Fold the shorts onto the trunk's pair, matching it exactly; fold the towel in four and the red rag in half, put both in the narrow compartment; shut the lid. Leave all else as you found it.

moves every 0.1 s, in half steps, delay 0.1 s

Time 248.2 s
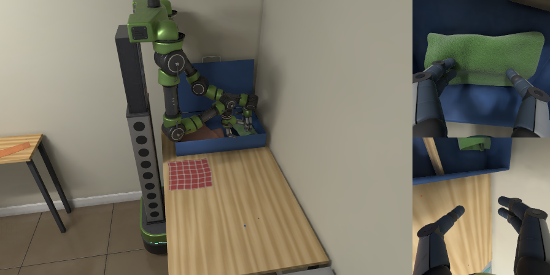C536 R548753611563577511576436513060t500461645i512538646m488538647e454713563 L564779670500600500475500597090t500554646i512447647m488447647e486701666

L492524498500504500500
L492524498500506500500
L490522499500506500500
L492520500
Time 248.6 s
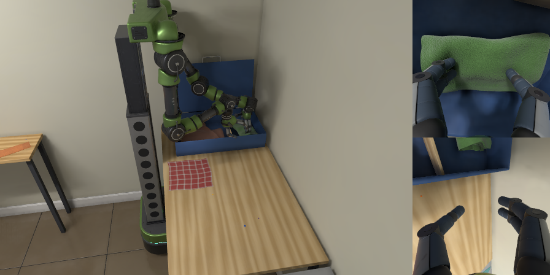C536 R548753611563577511576436513060t500461645i512538646m488538647e454713563 L563783670500600500477500597090t500554646i512447647m488447647e486700666

L490520499500506500500m500499500
L490520499500506500500
L488520499500508500500
L488520499
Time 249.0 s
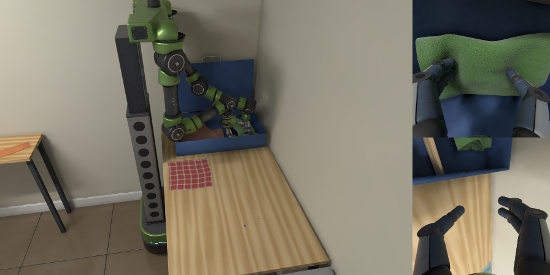C536 R548753611563577511576436513060t500461645i512538646m488538647e454713563 L562786670500600500480500598090t500554646i512447647m488447646e486701666

L488518499500506500500
L488516499m500501501
hold
hold
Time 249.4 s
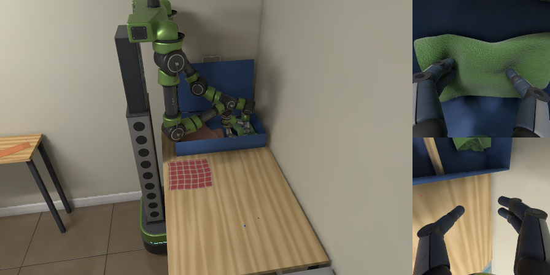C536 R548753611563577511576436513060t500461645i512538646m488538647e454713563 L562787670501600499483501598090t500554646i512447647m488447646e485701666

Rt500501501 L490504499i500501500
Rm500499499 L490494499501500502500t500499500m500501500
R499498502 L490478499501496502500
R501498502t500501500m500499500 L492464500501494502500i500501500
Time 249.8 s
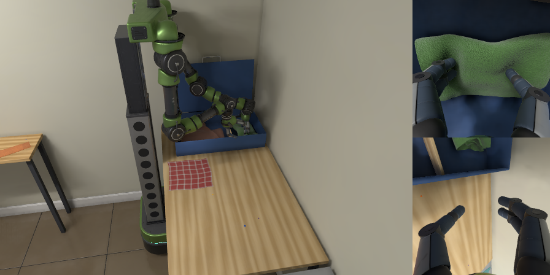C536 R548753611563577511576436513059t500461646i512538646m488537646e454713563 L561786670501600499482501598089t500554645i512448646m488447647e483702666

R501498502i500499500 L496452501502492501500
R503498503 L498450501502490501500
R503498505 L498456501501486498500t500494500i500505500m500504500
R505498505t500501500 L497466503499482496500t500488500i500509500m500509500
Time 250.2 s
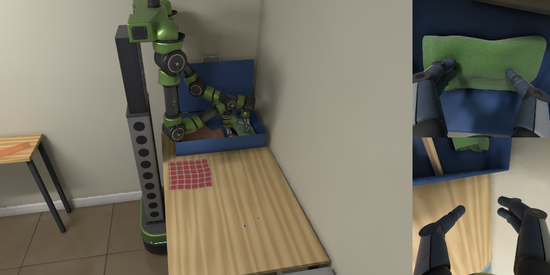C536 R549753612563577511576436513058t500462646i512537646m488537647e454713563 L561780670500600500478500598088t500553646i512448646m488448647e482703667

R504500507i500499500m500499500 L494472507500478494500t500480499i500516500m500516500
R504500507 L494474509499474489500t500499500i500502500m500501500
R504500507 L491476512500470485500t500506500i500497500m500497500
R506498508t500501500 L488478513499464481500t500506500i500497500m500498500
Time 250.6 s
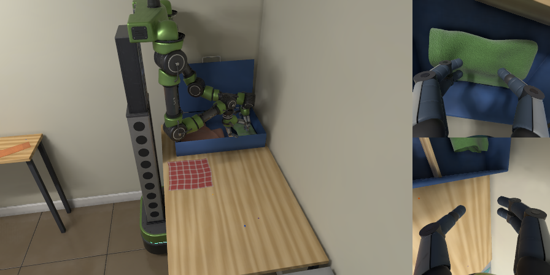C536 R550753613563577511576436513057t500463646i512537646m488537647e455713564 L561775671504600500466502594066t500541646i512458647m488457647e480704667

R506498508i500499500m500499500 L487480517499462479500t500502500i500499500m500500499
R508498510i500500501 L487480519498458477500m500500499
R509500515t500504499i500497500m500497500 L487482519498458477500t500496500i500503500m500502500
R511500520t500502500m500498500 L487484519496456476500t500497500m500503500
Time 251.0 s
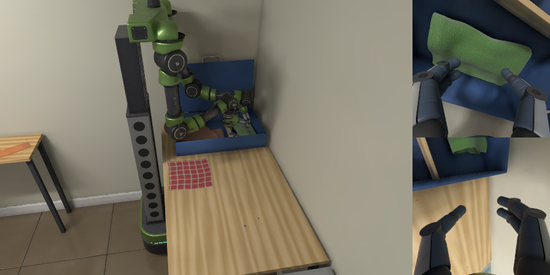C536 R551753614563577511576436513056t500463646i512536647m488536647e457713565 L559772673516599501448507585073t500546646i512456647m488456646e475706669

R513502528t500504499i500497499m500497499 L486486521495456478500t500496500i500504500m500504501
R517504536501498502500t500500501i500499500m500499500 L486488521495456480500t500490499i500508500m500509500
R519506546t500500501i500499500m500499500 L489492520494458484500t500497500i500502500m500502500
R522508551501498504500t500501500 L489494520491460487500t500492499i500506499m500506499
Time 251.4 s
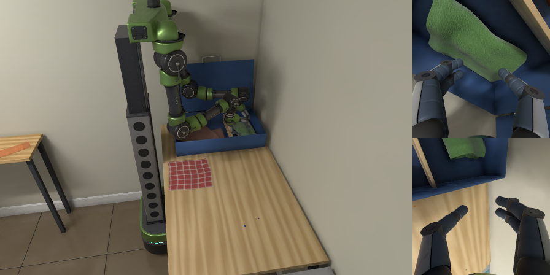C536 R554753619563577511576436513050t500466646i512534646m488533646e460713567 L558770677527596504431517570059t500538645i512462647m488462647e469708671

R522508558501498504500t500501499i500499500m500499500 L491498518490462491500t500502500i500501500m500500501
R523510560501498504500i500500501m500500501 L491498520487462493500t500500501m500501500
R522510559503498505500t500504500i500498500m500497500 L491500520486462492500t500502500
R520512559502498507500t500501500i500497500 L488500522484460492500t500499500
